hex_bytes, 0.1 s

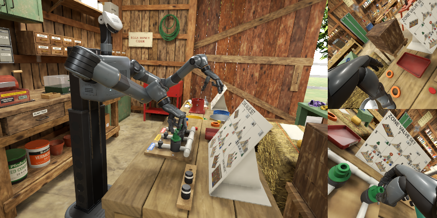R 75 320 837, 1 100 -9, 94 -4 -34, 17, tips 17 28 124, 25 61 125, 6 62 126, -14 43 57. L 324 177 1241, -1 100 0, -85 -1 53, 96, tips 17 13 122, 29 -104 124, 6 -104 125, -13 -40 67. Base. Camera 431, 1 25 97, 100 -4 0

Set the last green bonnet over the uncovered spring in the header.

801800804800800800D0A8007D980680081380780082080D8008008007C97DA8B58018007A42D88007D88028008008008007DC804800800800800800800
